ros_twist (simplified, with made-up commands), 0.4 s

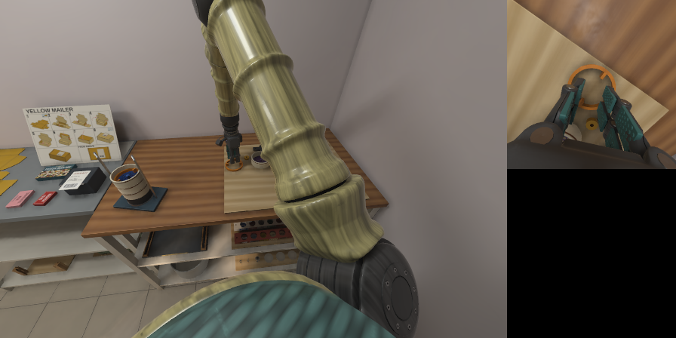R 716 -497 67, 0 0 -100, 94 -35 0, 34. Base. Head -44 43. Camera 110 -59 677, 53 -51 -68, -69 -72 0

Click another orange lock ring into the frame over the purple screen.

twist: {linear: {x: 0.000, y: 0.000, z: -0.027}, angular: {x: 0.00, y: 0.00, z: 0.00}}
gripper: {position: 0.034}
cmd_vel: {linear: {x: 0.000, y: 0.000}, angular: {z: 0.000}}
head: {pan: 0.00, tilt: 0.00}
